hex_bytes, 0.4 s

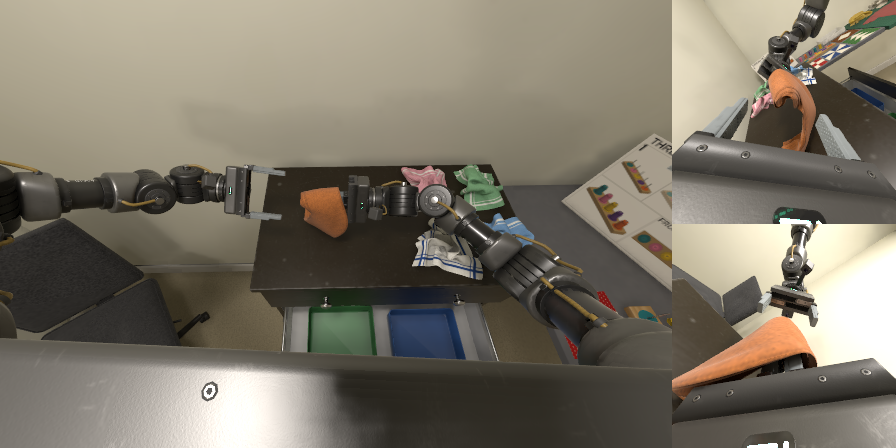R -44 498 397, -100 0 4, 2 -95 32, 4. L -139 488 399, 99 14 -4, -13 70 -70, 96. Base. Camera 1050, 0 84 54, 100 0 0

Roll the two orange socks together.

7FA7FE8008017FEAADFEE800800800800800800214800800800
